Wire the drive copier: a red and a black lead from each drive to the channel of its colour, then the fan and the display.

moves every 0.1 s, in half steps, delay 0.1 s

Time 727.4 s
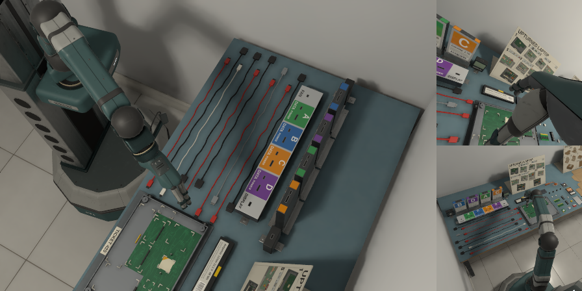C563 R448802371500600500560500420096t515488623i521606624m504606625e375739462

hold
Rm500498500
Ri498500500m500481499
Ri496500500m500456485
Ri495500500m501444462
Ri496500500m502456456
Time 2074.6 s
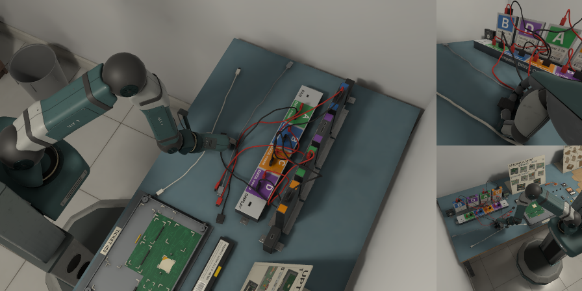C563 R477858433514589544598495479008t519531606i518563608m506545563e430727410

R495508504474472493500
R495508504474472493500i501494498
R494508502475472492500t498502500m500499501
R494510502475472492500i501494498m500499502
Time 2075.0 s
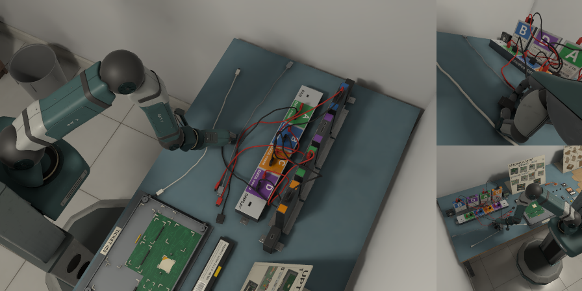C563 R477858434512595530599488499008t521531605i517564609m506545563e429726410

R494510502475472492500t497501501
R494510502475472492500m500500502
R496510501475472492500m500500502
R496510501474472490500t496500501i501495498
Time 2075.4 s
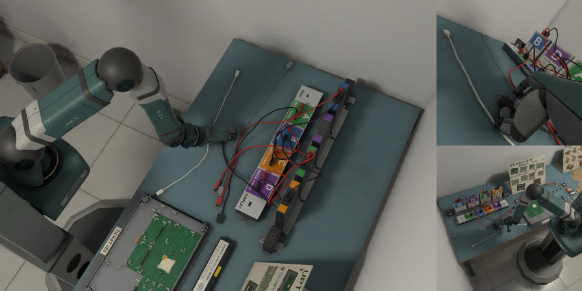C563 R476858434513598515597484520007t522532605i517564609m506545565e428725411

R497510500474472490500m500499502
R497512500474472490500
R498510501474472490500
R498510501474472490500
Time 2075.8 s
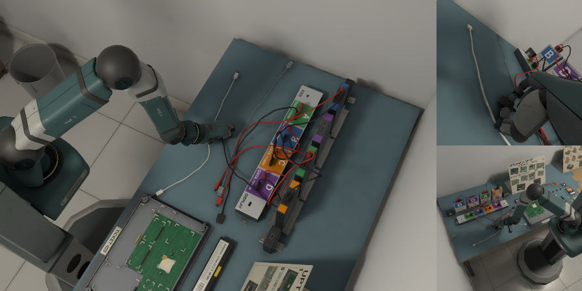C563 R476858433517599500590485541007t521532605i518564609m506544567e427724412

R500508503476472489500
R500508503476472489500
R501506504476472489500
R503504503474472490500
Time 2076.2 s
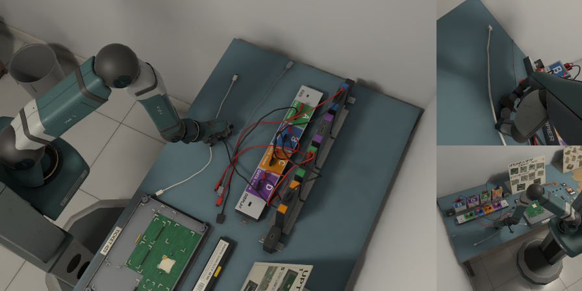C563 R477858433524596487579488560007t520532605i517565609m506544567e427723413

R503504503474472490500
R503502503476472489500
R504500502476472489500
R504498502477474490500m500500501
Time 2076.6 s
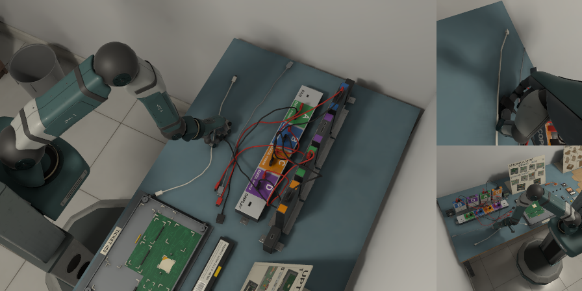C563 R477857432534591477566495575008t518531606i518564609m506544567e426723414

R503498503485482494500t499499500i500498499m500500502
Rt499495501i500503499m500500505
Rt499493500i499507499m500500506
Rt499493501i499507499
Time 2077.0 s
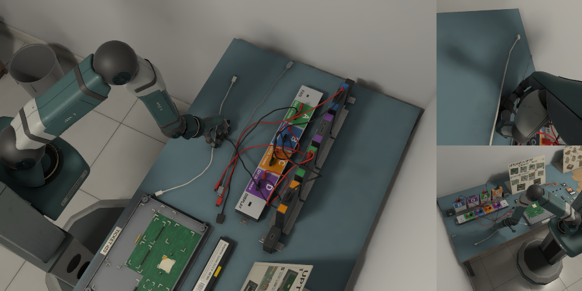C563 R478857433540588473557500582011t518528607i518565608m506543571e426723414

Rt499496500
Ri500502500
Rt500500499
hold
hold
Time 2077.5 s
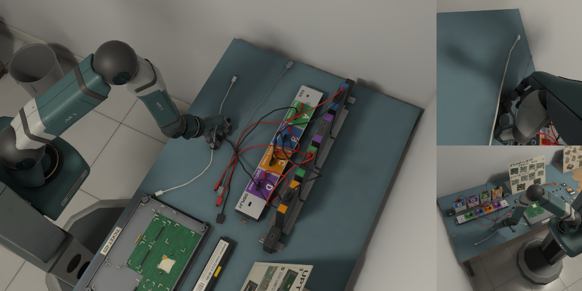C563 R478857433540588473557500582020t517522606i517571607m506543574e426723414

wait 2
R507500497505508506500t500502500i500499500
R513502494507514512500t500504499i500497499m500500497
R509504495505510509500t500501500i500499500m499500500
Rt500503499i500497499m500500498
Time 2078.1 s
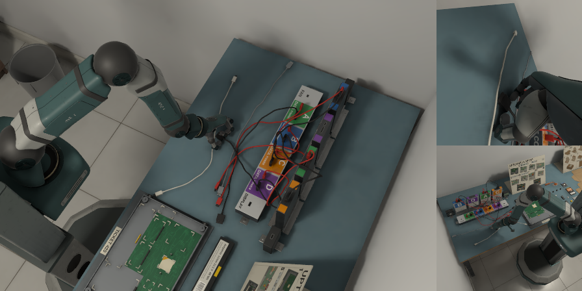C563 R480858432533590473563500578016t517525606i517569607m506544572e426723413

R500502500t500499501i500501501m500500502
Rt500503501i500496501
Rt500503501i500496501
Rt501504500
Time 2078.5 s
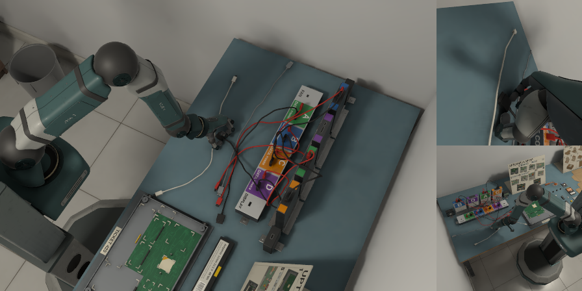C563 R480858432533590473563500578013t517527607i517567608m506543574e426723413

Ri501495500
Rt501503499i501495500
Rt500502500
Rt500499499i500499499
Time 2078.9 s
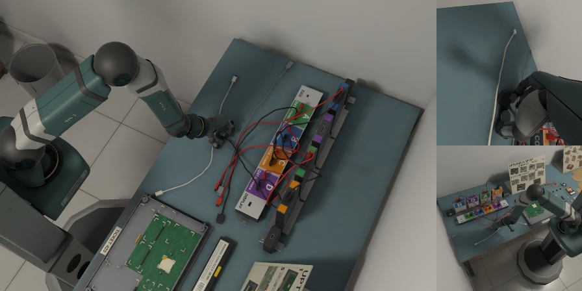C563 R480857432533590473563500578009t518529607i518563608m506543574e426723413

Rt500501499i500498499m500500497
hold
Rt500503499i500497499m500500497
Rt500503499m500500497
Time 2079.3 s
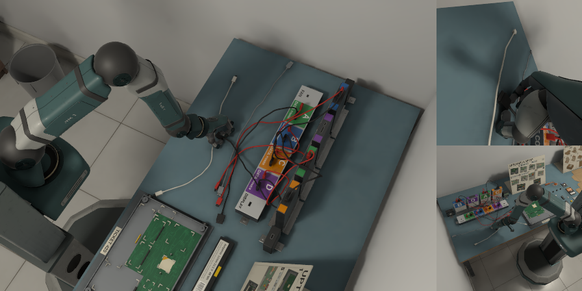C563 R480858432533591473563500578008t518530606i518563607m506543571e426723413

Ri500496499m500500497
Rm500500497
Rt500501500i500498500m500500497
Ri500499501m500501498
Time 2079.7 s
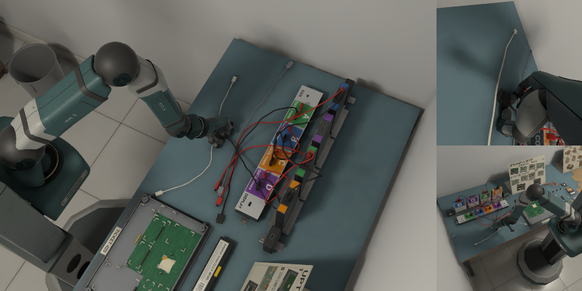C563 R480858432533591473563500578004t518532605i518560606m506544568e426723413

hold
Rt500501500m500500501
Ri500499500
hold
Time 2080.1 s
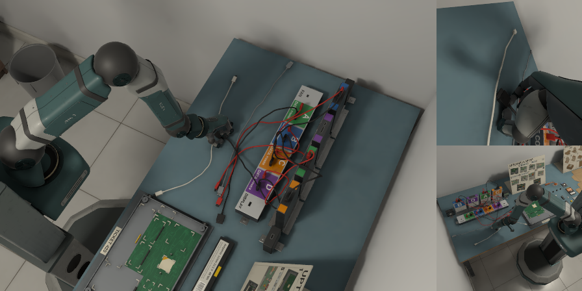C563 R480858432533590473563500578003t518533605i518559607m506544567e426723413

Rt500501500
Ri500499500
hold
Rt500498501i500502501m500500502
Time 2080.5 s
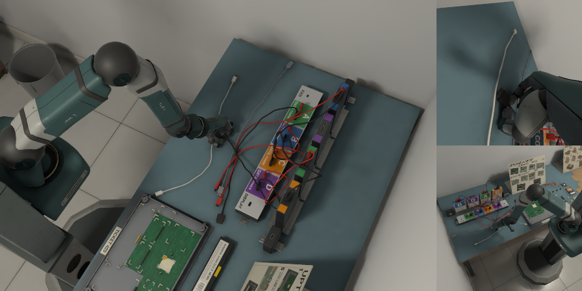C563 R480858432533590473563500578002t518534605i518558607m506544568e426723413

R500500500t500493501i499508501m500500504
Rt499491501i498511501m500500505
R500500500t499492501i498511501m500500505
Ri499508500
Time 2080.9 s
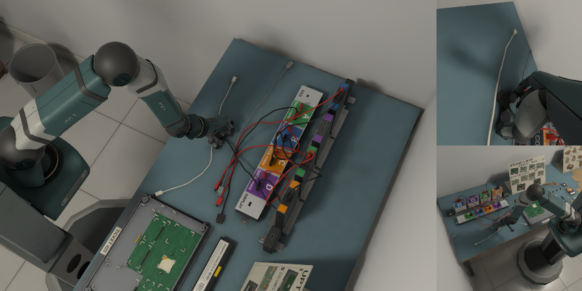C563 R480858432533591473563500578015t517526606i517567607m506543573e426723413

Rt500498500i499506500
hold
Ri500500501
Rt500501500i500500501
R500500500t500503499i500497499m500500499
R492498506503502503500t500504499i500497499m500500497
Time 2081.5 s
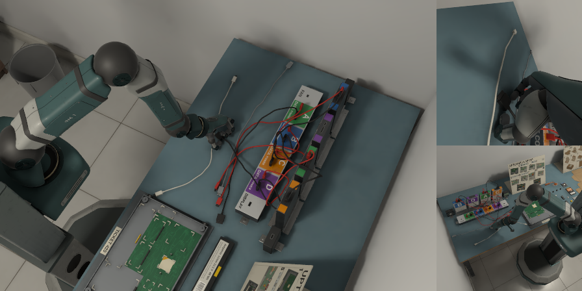C563 R480858432533590473563500578018t517524606i517572608m506543574e426723413

R487498513505506506500
R490500510504504505500i500498500m500500497
Rt500497501i500500501m500500502
hold
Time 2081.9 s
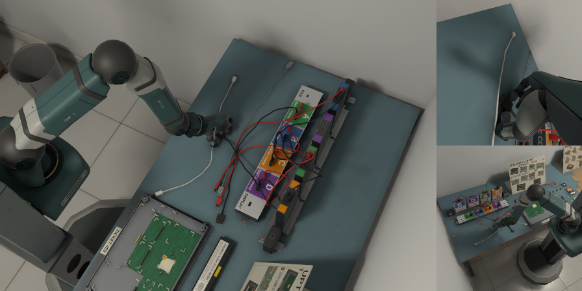C563 R478858434530592475564500576013t517527606i517569607m506544571e425722414

hold
hold
R503502497504508505500
R508502494508514509500
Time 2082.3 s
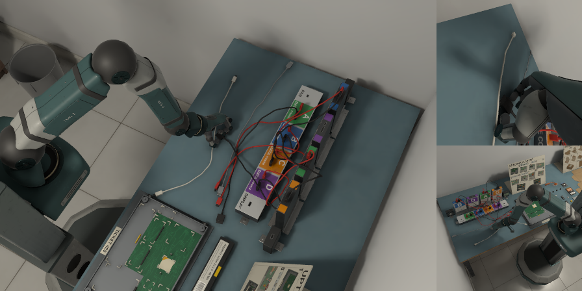C563 R478858434529592475565500576017t517524607i517569608m506544574e426722414

R505502493505512506500
hold
R500500500500500500500
Ri500501501
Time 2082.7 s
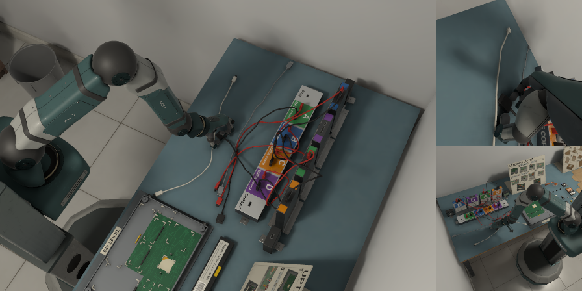C563 R478858433524594477569500572017t517524607i517569607m506544574e426722413

Rt501505500i501495500
hold
hold
Ri500495500
hold
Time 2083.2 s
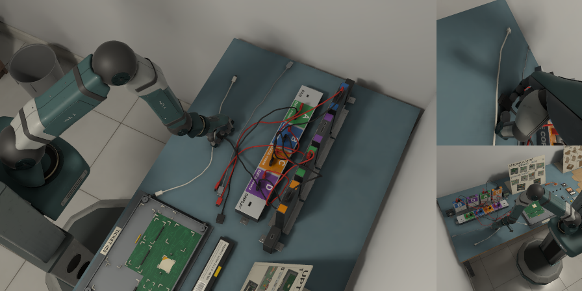C563 R478858433524594476569500572011t518528607i518565607m506544574e426722413

Rt500498499i500499500
Rt499500499i500499499m500500498
R499502498t499502499m500500497
Rt500504499i501497499m500500497
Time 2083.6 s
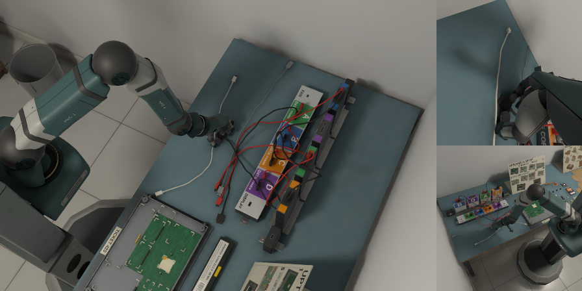C563 R478858433524594476569500572011t517527606i518563607m506544573e426722413

Rm500500497
Ri501496499m500500497
Ri500496499m500500497
Rm500500497
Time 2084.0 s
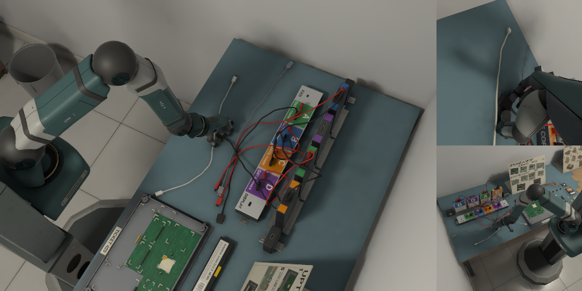C563 R478858433524594476569500572009t518529606i518563607m507544569e426722413

Rm500500497
Rt500501500i500498500
Rm500501500
Rm500500501
hold
Rt500501499i501497499m500500501
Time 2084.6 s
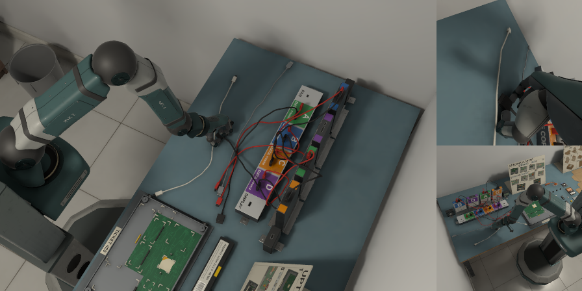C563 R478858433524594476569500572009t518529607i518563608m507544567e426722413

hold
Rt500502499i501496499m500500499
R502502499504506505500
R502502499510518510500t500501499
R502502499516526513500i500497499
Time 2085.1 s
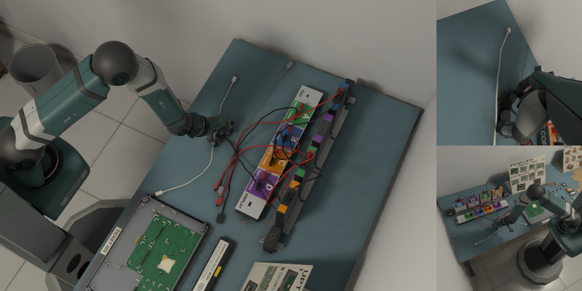C563 R478858433522595478572500570009t518529607i518563607m507544566e426722413

R500502497519528513500
R500500497519530513500m500500501
R502500499519530513500
R502500499519530510500
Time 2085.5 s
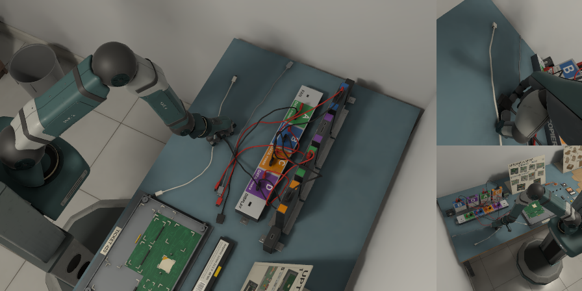C563 R478858433508599487585500553009t518529606i518563607m507544566e426722412

R502500499518530509500m500500501
R500502497519530508500
R500502497519530508500
R499500498521530506500
